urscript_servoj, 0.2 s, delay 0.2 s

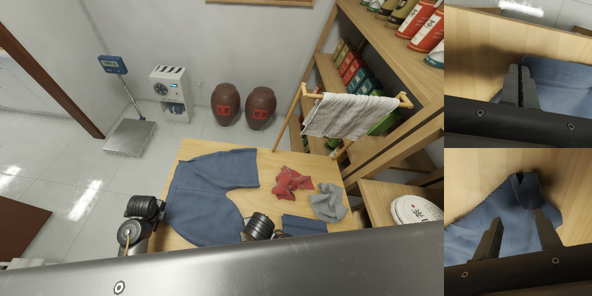R joints -16 18 -46 126 1 -102 132, 197 -122 868, 1 1 -100, -99 -10 -1, 44. L joints -16 -3 2 114 -11 -98 82, 308 243 832, 0 -1 -100, 96 -28 0, 3. Torso joints 915. Base. Head -6 54. Camera 123 -7 1601, 58 -6 -81, -10 -100 0
servoj([-0.2795, 0.3065, -0.8001, 2.1942, 0.0108, -1.7740, 2.3047]) # right
rq_move(153) # right
servoj([-0.2721, -0.0447, 0.0361, 1.9819, -0.1979, -1.7100, 1.4363]) # left
rq_move(248) # left
set_torso([0.915])
set_base([0.000, 0.000, 0.0000])
set_head([-0.0984, 0.9486])

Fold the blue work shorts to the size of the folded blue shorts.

servoj([-0.2914, 0.2936, -0.7828, 2.2417, -0.0088, -1.8272, 2.3356]) # right
servoj([-0.2715, -0.0443, 0.0355, 1.9829, -0.1979, -1.7122, 1.4369]) # left
rq_move(255) # left
